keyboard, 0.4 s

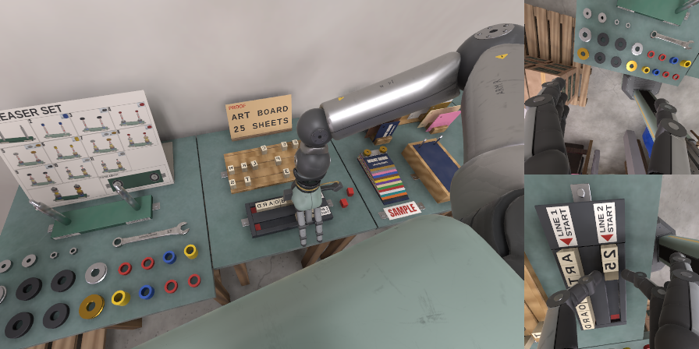R 114 647 298, 3 100 -8, 24 -8 -97, 28, tips 0 -24 145, 23 87 141, 0 22 146, -23 87 141. L -523 334 26, 0 100 0, 92 0 39, 126, tips 0 76 145, 23 -74 147, 0 -74 147, -23 -74 147. Base. Head -23 56. Camera 1511, 0 83 56, 100 0 0

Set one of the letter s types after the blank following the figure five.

R> a12 r18 w7 z17 thumb 0 -2 -1 index 0 7 -6 middle 0 2 0 ring 0 7 -6
